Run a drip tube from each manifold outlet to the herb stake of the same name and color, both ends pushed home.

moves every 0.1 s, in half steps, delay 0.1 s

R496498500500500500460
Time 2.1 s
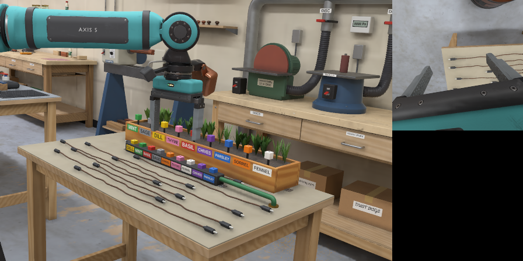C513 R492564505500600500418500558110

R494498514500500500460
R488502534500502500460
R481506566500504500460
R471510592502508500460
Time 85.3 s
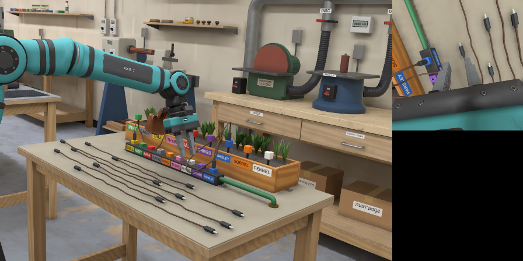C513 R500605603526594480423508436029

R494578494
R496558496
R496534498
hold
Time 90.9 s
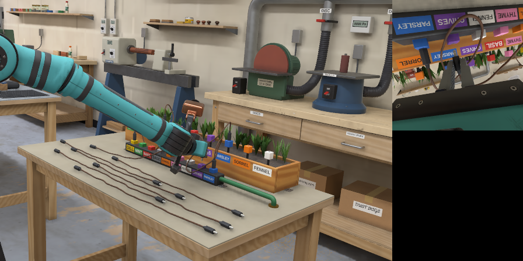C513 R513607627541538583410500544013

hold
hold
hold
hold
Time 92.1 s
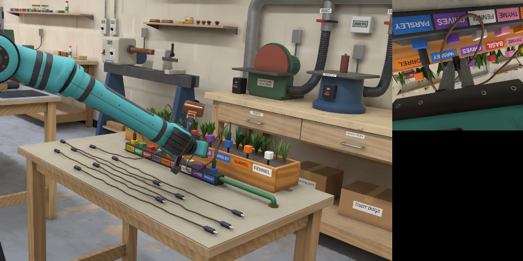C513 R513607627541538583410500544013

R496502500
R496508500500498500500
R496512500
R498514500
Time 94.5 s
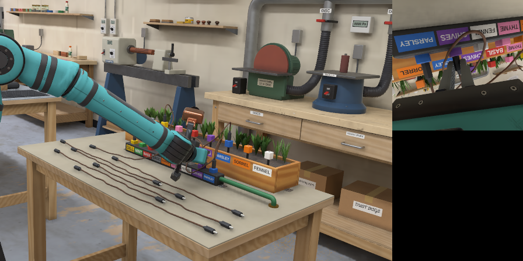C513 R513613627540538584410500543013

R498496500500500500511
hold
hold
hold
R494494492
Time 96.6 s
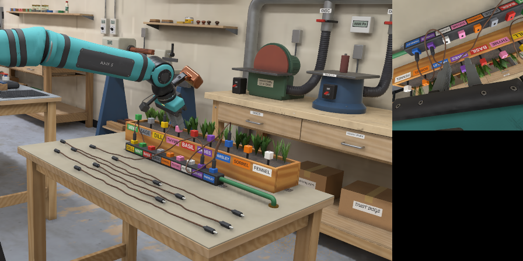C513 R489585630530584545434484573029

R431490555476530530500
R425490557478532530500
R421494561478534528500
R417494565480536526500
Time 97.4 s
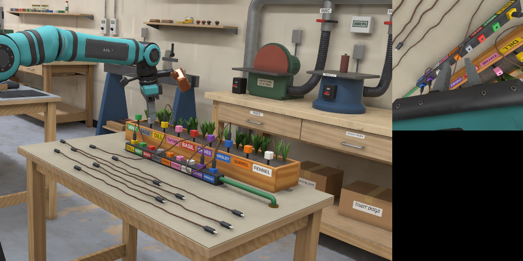C513 R463584651511598515474489596029

R389498587496546514500
R387498587498546514500
R385498589502546512500
R385498589504546512500
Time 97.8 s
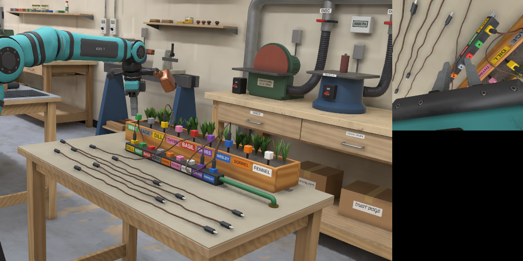C513 R445584666506599510501490600029

R383500589506546512500
R383502589508546516500
R387512587508544520500
R393518585510542524500
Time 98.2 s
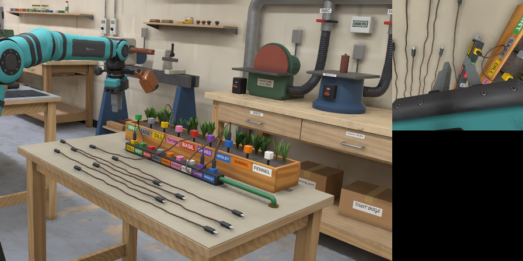C513 R426585681502599512528488595029

R403530577508538530500
R413544567508536534500
R433568553506534538500
R448588539506532538500
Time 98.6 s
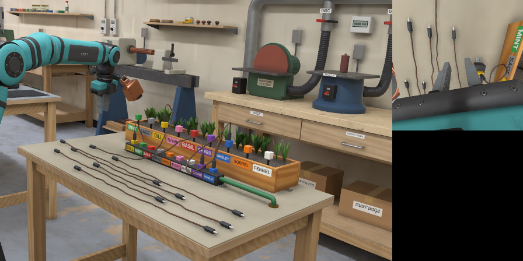C513 R410591694490598517550490586029

R468608524506526534500
R480618516504518528500
R488610508502510518500
R492592504
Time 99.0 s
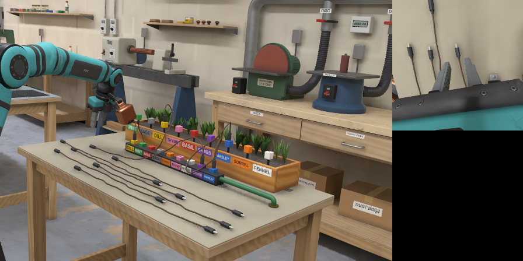C513 R404608699474594522563499578029

R496560500
hold
hold
hold
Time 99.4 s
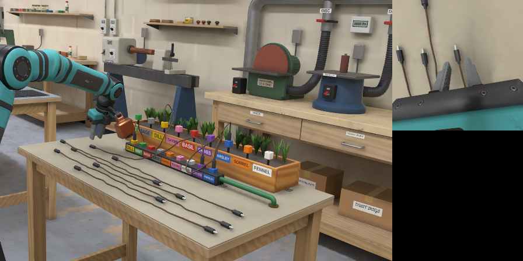C513 R403619699472593523564500577029

hold
hold
hold
R502498496
R504498496
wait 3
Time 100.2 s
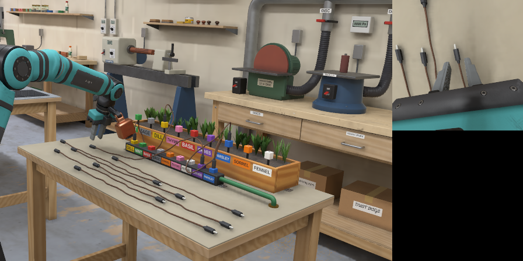C513 R404619699472593522564500577029

R490512504
R482528510
R480544512
R484548508
R492540504
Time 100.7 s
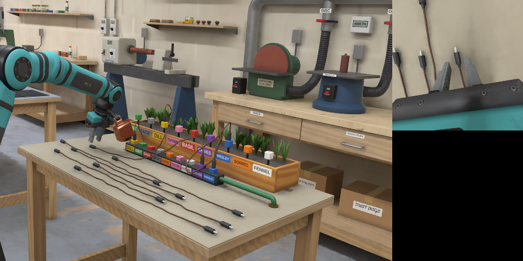C513 R402623701472593522564501577029

R496530500
R500516498
R500506498
hold
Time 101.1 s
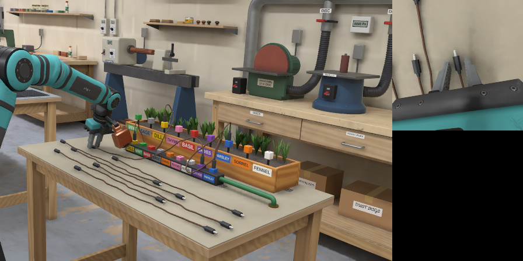C513 R401629701472593522564500577029

hold
R500498498502500500471
hold
hold
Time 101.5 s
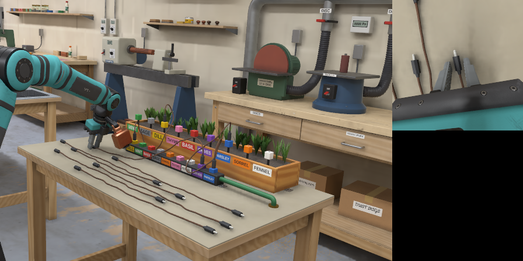C513 R401629701473593523564500577015

hold
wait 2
R502476498
R502452496
R508418494498500496500
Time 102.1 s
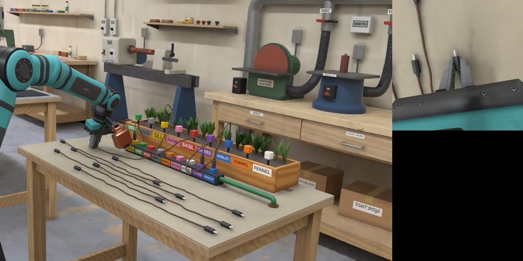C513 R401628701472593523564500577013

R514394492498496492500
R522378490494492482500
R532368486492488472500
R542370481490484462500
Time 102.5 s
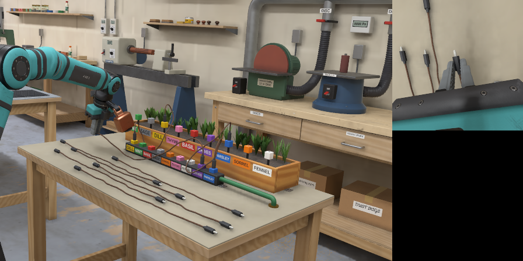C513 R403612700478595521562498579013

R554374477489482458500
R572390471487480456500
R588404465487482456500
R604422459487482454500
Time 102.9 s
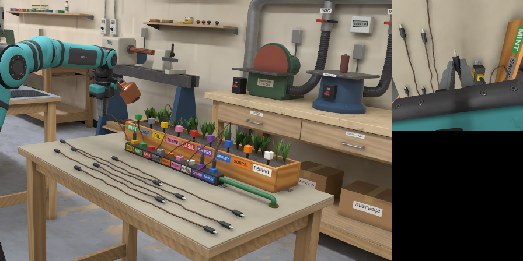C513 R412592697499599513552490585013

R613436455487482454500
R619450451487480454500
R625460450487480454500
R627468448487480454500
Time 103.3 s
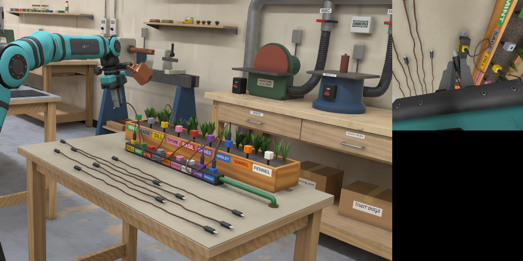C513 R431582690523597507539484591013

R627474448487480454500
R627478448487480454500
R629482448487482454500
R629484448487482454500
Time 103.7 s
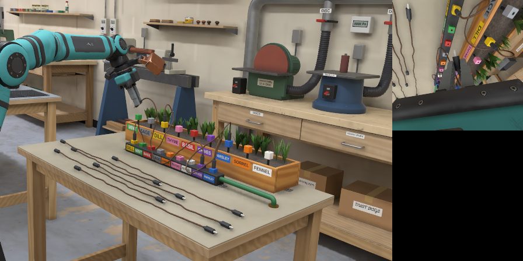C513 R452577682546589504524483596013

R629484448487480454500
R629486448487480454500
R627488448487480454500
R627490448489480454500
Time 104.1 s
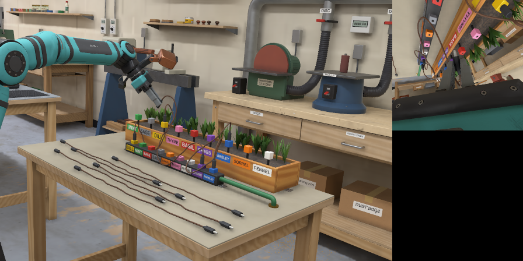C513 R473575674567575504510486599013

R627494448487480454500
R627500448487480454500
R627510448487480456500
R619532455490482460500
